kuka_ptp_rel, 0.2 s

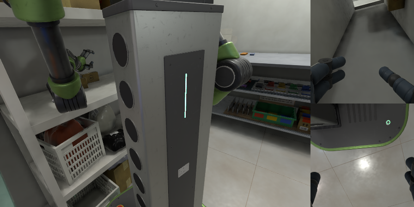R joints -5 -45 100 3 -95 4, 32 -219 525, 0 0 -100, 100 0 0, 126, tips 0 -75 146, 12 74 147, -12 74 147. L joints -11 14 100 29 -60 -50, 684 -34 986, 61 -78 15, 32 6 -95, 51, tips 0 34 145, 12 -33 146, -12 -34 147. Torso joints 527. Base. Camera -417 258 1114, 74 -53 -41, -60 -80 -6

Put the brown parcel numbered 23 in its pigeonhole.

R: PTP_REL {A1 0.16, A2 0.00, A3 0.00, A4 -0.10, A5 0.00, A6 -0.14}
L: PTP_REL {A1 2.95, A2 3.00, A3 -3.15, A4 1.61, A5 -1.94, A6 -16.34}
L: GRIP(51.1)
SET_base({forward 0.1, left 0.3, turn_left 0.00})
